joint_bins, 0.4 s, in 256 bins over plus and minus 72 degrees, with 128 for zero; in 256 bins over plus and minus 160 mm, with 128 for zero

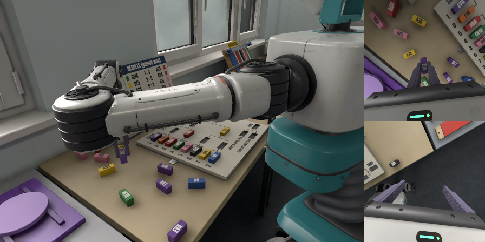R joints 98 88 -82 117 -82 105 -138, 340 -419 175, 0 0 -100, -19 -98 0, 128. L joints 82 82 -81 105 89 -91 12, 395 451 88, 0 0 -100, -18 -98 0, 20. Torso joints 308. Base. Camera -248 570 488, 80 -42 -43, -48 -88 -4

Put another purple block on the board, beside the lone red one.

128 128 128 128 128 128 128 255 128 100 131 121 125 123 218 0 128 128 128 128
